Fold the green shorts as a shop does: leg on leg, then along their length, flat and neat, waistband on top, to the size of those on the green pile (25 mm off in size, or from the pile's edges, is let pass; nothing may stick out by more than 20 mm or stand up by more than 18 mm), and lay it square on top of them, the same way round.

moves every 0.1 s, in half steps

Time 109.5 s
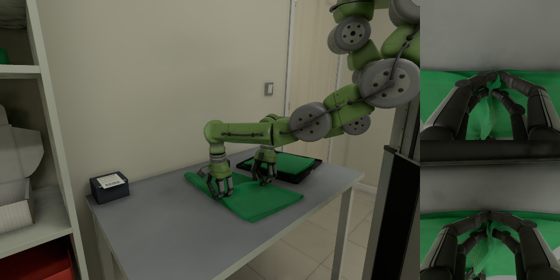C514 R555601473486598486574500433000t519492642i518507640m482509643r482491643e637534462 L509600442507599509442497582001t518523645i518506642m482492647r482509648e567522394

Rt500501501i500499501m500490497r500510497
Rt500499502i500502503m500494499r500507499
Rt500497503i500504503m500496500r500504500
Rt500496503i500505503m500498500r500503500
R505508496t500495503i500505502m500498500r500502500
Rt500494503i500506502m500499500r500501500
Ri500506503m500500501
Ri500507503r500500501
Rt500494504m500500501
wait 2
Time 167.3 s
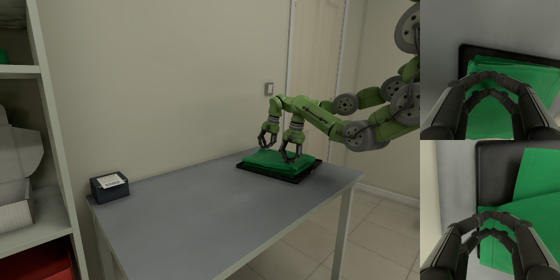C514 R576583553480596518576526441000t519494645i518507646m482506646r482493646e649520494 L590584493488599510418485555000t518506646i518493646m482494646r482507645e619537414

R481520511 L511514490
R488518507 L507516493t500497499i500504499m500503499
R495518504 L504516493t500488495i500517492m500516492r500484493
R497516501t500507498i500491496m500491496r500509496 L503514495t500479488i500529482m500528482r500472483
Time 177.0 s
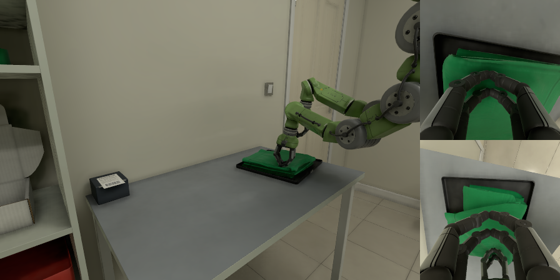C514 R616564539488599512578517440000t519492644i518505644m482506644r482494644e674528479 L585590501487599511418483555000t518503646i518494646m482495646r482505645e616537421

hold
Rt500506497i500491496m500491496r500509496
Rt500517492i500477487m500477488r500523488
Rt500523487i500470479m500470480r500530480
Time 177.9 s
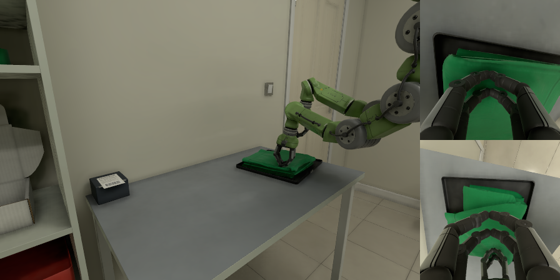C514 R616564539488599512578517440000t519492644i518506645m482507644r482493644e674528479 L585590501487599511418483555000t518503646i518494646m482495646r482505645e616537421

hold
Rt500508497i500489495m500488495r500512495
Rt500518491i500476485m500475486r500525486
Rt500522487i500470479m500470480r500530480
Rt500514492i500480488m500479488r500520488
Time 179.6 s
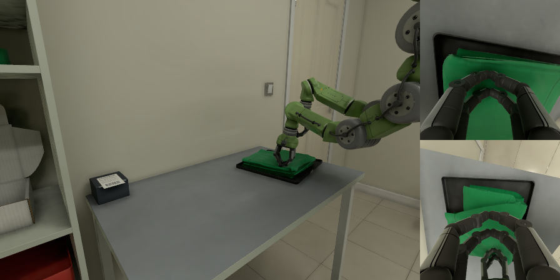C514 R616564539488599512578517440000t518493644i518505644m482506644r482494643e674528479 L585590501487599511418483555000t518503646i518494646m482495646r482505645e616537421

hold
hold
Rt500509496i500487494m500487494r500513494
Rt500519490i500474484m500474485r500526484
Rt500521488i500472480m500471481r500528480
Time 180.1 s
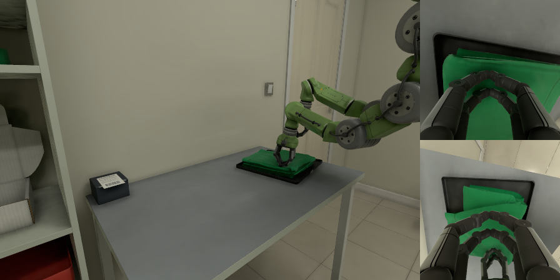C514 R616564539488599512578517440000t518494643i518504644m482506643r482495644e674528479 L585590501487599511418483555000t518503646i518494646m482495646r482505645e616537421

Rt500513493i500481488m500481489r500519488
Rt500505498i500491496m500491496r500509496
Rt500498501i500501501m500501501r500499501
Rt500497501i500503501m500503501r500498501
Rm500502501
Rt500500499i500499500m500499500r500501500
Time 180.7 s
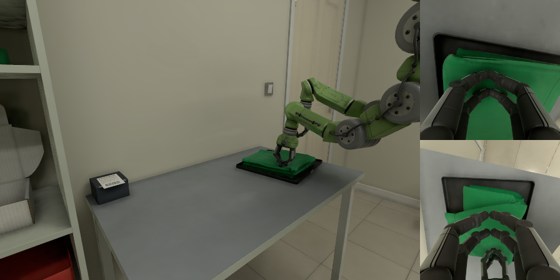C514 R616564539488599512578517440000t518491644i518507645m482508644r482493644e674528479 L585590501487599511418483555000t518503646i518494646m482495646r482505645e616537421

Rt500511495i500484492m500484492r500516492
Rt500520489i500472482m500472482r500528482
Rt500521488i500471480m500471480r500529480
Rt500513493i500480488m500480488r500519488
Rt500505497i500490494m500490495r500510495
Rt500498500i500500501m500500501r500500501
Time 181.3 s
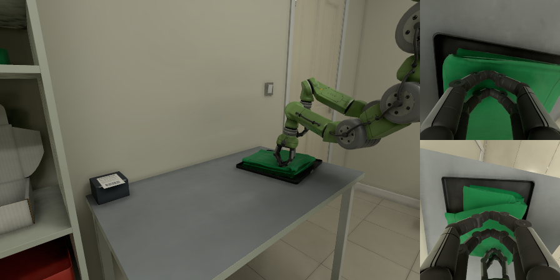C514 R616564539488599512578517440000t518494643i518504644m482505643r482495643e674528479 L585590501487599511418483555000t518503646i518494646m482495646r482505645e616537421

Rt500497501i500503501m500503501r500497501
Rt500497501m500502501
Rt500502499i500497498m500497498r500503498
Rt500513494i500482490m500482490r500518490
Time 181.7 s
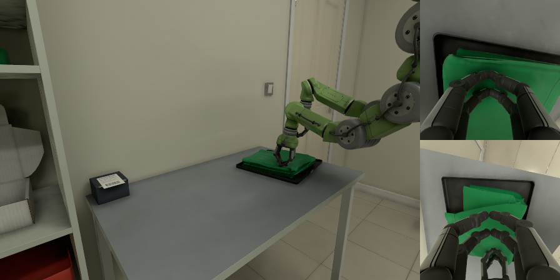C514 R616564539488599512578517440000t518491644i518507645m482508644r482493644e674528479 L585590501487599511418483555000t518503646i518494646m482495646r482505645e616537421

Rt500522488i500470480m500471481r500529481
hold
Rt500512493i500481488m500482489r500518489
Rt500505497i500490495m500491496r500509496
Rt500498501i500500501m500501501r500499501
Rt500496501i500503502m500504502r500496502
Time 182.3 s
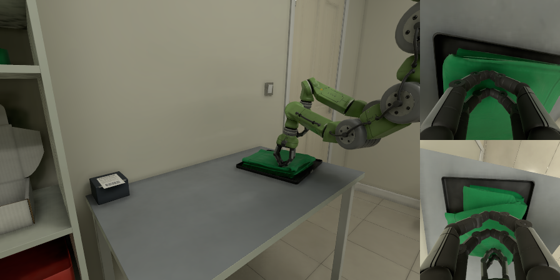C514 R616564539488599512578517440000t518493643i518505644m482506643r482494643e674528479 L585590501487599511418483555000t518503646i518494646m482495646r482505645e616537421

Rr500497501
Rt500501499i500499499m500499499r500501499
Rt500512494i500483490m500483491r500517491
Rt500521489i500471481m500471482r500529482
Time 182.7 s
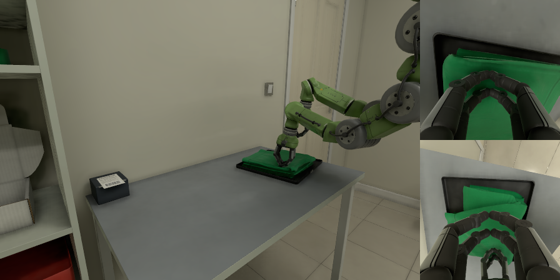C514 R616564539488599512578517440000t518493643i518505644m482506643r482494643e674528479 L585590501487599511418483555000t518503646i518494646m482495646r482505645e616537421

Ri500474482
Rt500511494i500483490m500483490r500517490
Rt500504498i500492496m500493497r500507497
Rt500497502i500502502m500503502r500497502
Rt500497502i500503502m500503502r500497502
Rt500497501
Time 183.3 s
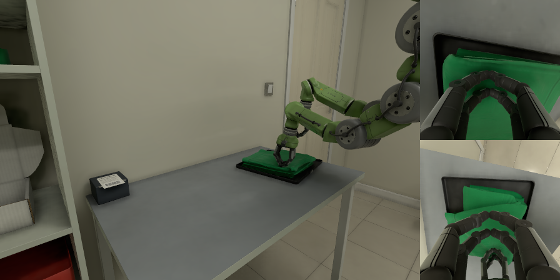C514 R616564539488599512578517440000t518491645i518507645m482508645r482492645e674528479 L585590501487599511418483555000t518503646i518494646m482495646r482505645e616537421

Rt500504498i500494497m500493497r500507497
Rt500515492i500480488m500479488r500521488
Rt500522487i500470479m500469479r500531479
Rt500517490i500476484m500475484r500525484
Rt500509495i500485492m500485492r500515492
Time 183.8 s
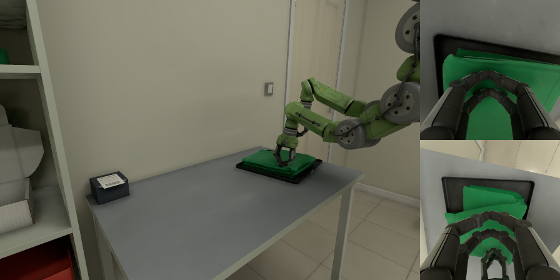C514 R616564539488599512578517440000t518494643i518504644m482505643r482495643e674528479 L585590501487599511418483555000t518503646i518494646m482495646r482505645e616537421

Rt500502499i500495498m500494498r500505498
Rt500496501i500504502m500503501r500497501
Rt500496501m500503501r500497501
hold
Rt500505498i500493497m500493497r500507497
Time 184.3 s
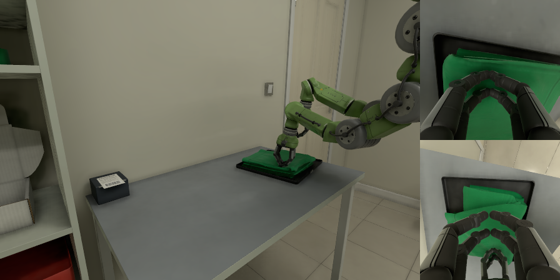C514 R616564539488599512578517440001t518490644i518507645m482508644r482492644e674528479 L585590501487599511418483555000t518503646i518494646m482495646r482505645e616537421

Rt500516492i500479487m500478488r500521488
Rt500523487i500469478m500469479r500531479
Rt500518491i500475484m500475484r500525484
Rt500510496i500485492m500485492r500516492
Rt500503499i500494498m500494498r500506498
Rt500497502i500502502m500503502r500497502
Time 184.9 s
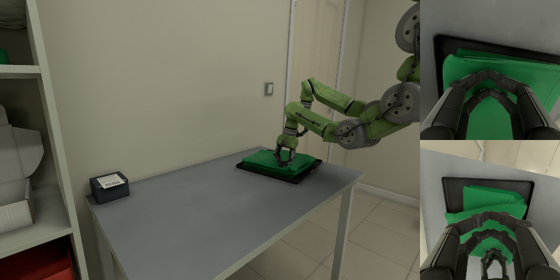C514 R616564539488599512578517440000t518494644i518505644m482506643r482495643e674528479 L585590501487599511418483555000t518503646i518494646m482495646r482505645e616537421

Rt500497501i500502501m500503501
hold
Rt500494501i500506502m500505502r500495502 L498502496t500483490i500528483m500526483r500474484
R502498497t500477503i500524504m500522504r500477504 L499496494t500510500i500499498m500497498r500503499
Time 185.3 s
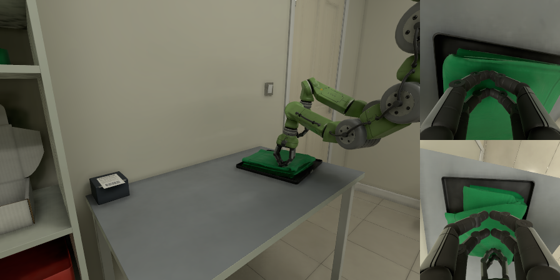C514 R616564539488599512578517440002t518490645i518507645m482509645r482492645e674528479 L585590501487599511418483555000t518503646i518494646m482495646r482505645e616537421

R505496496t500464503i500541503m500539503r500460503 L499488494t500533503i500467502m500464502r500533503
R506494494501502503500t500465500i500540500m500539500r500460500 L500480496t500545501i500458501m500456501r500541502
R508492491t500477498r500474498 L502470497502498501500i500452499m500452499r500540501
R514490490501500503500i500512498m500512498 L504464493i500462495m500464495
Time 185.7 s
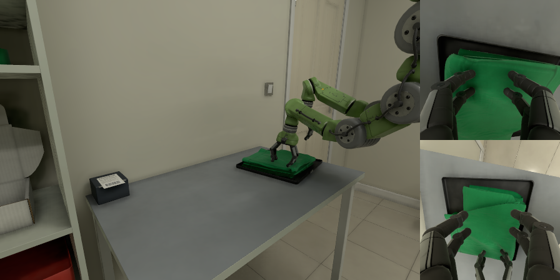C514 R617564539487598512578518440076t518454647i518545649m482545648r482454648e676528478 L585587501487599511418483555058t518540648i518466648m482464648r482535648e617536421

R516486489502500504500t500497500r500497499 L505460492502500504500m500488498
R518486487504500505500i500500499 L508456488i500498500m500502501
R520486487506500506500t500501500m500499500 L511456483504500505500i500509502m500508502
R525484487506500506500t500501500m500499500 L512458481506500506500i500511503
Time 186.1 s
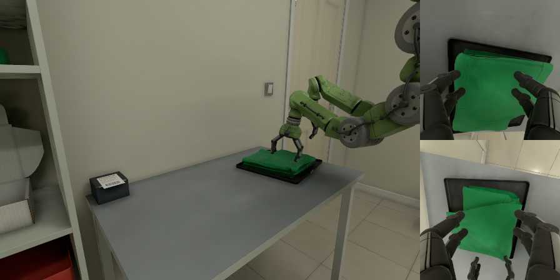C514 R621561536483597515577523440087t518448647i518551647m482552647r482448647e680529474 L586577498484598514418479554091t518550647i518443645m482446646r482550647e618535418

R527484484506500506500 L514458478506500506500
R528484482507500507500r500501500 L516458475506500506500
R527482484507500507500t500501500i500499500m500499500 L517460473506500506500m500501500
R527482484506500506500 L517460473505500508500
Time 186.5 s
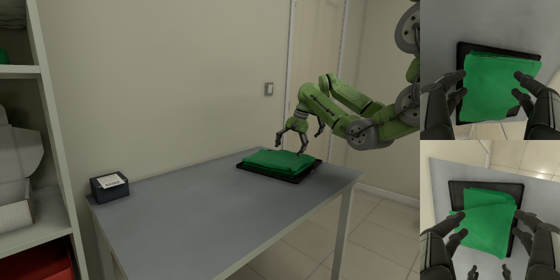C514 R626558534478596519576529441087t518448646i518551647m482551647r482449647e686531468 L589569494480596518420473553085t518550647i518449647m482449646r482551647e621536412

R527482484506500506500 L516462475505500508500
R525482483506500506500 L517464473506500506500
R525482483504500505500 L518464471506500506500
R527482484504500505500 L519464470506500506500
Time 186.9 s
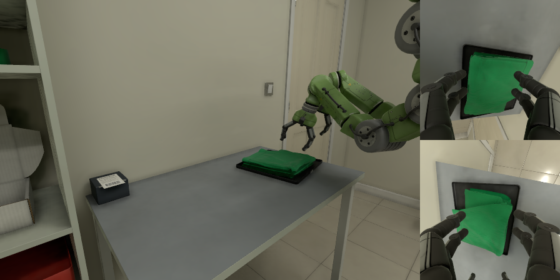C514 R632553530473593523574536443085t518449646i518551647m482551647r482449647e691532463 L593560488474594523421466552085t518550647i518449647m482449646r482551647e624535406

R527480484506500506500 L522464469506500506500
R528480482506500506500 L523466467504500505500
R528480482504500505500e516508479 L523466467505500508500
R528480482504500505500e515512481 L524468466505500508500
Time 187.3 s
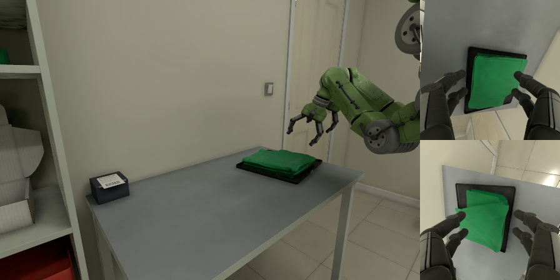C514 R638549527469591527572541445085t518449646i518551647m482551647r482449647e696533457 L598552481470591527423460550085t518550647i518449647m482449646r482551647e626535399

R525482483505500503500e514512483 L523472467504500505500
R521484485505500503500e511508483 L518474471504500505500
R516488489e506508490 L515480476502500504500
R513490491501500503500 L514488483502500504500
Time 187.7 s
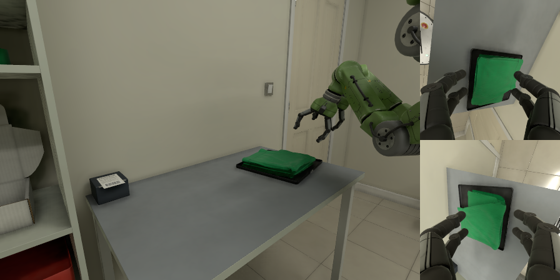C514 R643545524466589530571545446085t518449646i518551647m482551647r482449647e698536454 L602546475466589530425455549085t518550647i518449647m482449646r482551647e627534393

R508494495 L506494490
R504498498500500500500 L503498495
R501500498
hold
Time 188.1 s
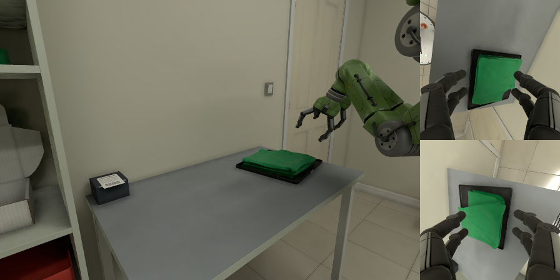C514 R644545524466589530571546446085t518449646i518551647m482551647r482449647e698536453 L603546474465589531426454548085t518550647i518449647m482449646r482551647e628534392

hold
hold
hold
hold
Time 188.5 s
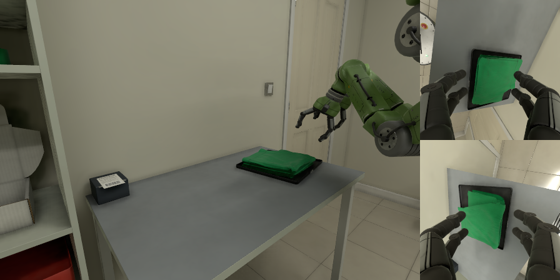C514 R644545524466589530571546446085t518449646i518551647m482551647r482449647e698536453 L603546474465589531426454548085t518550647i518449647m482449646r482551647e628534392

hold
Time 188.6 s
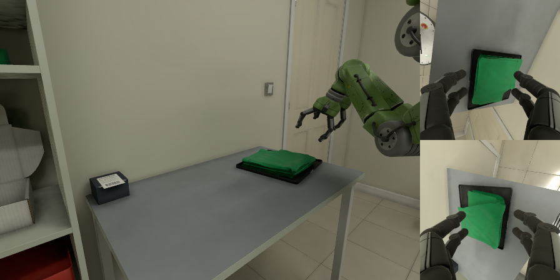C514 R644545524466589530571546446085t518449646i518551647m482551647r482449647e698536453 L603546474465589531426454548085t518550647i518449647m482449646r482551647e628534392

hold
hold
hold
hold
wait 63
done
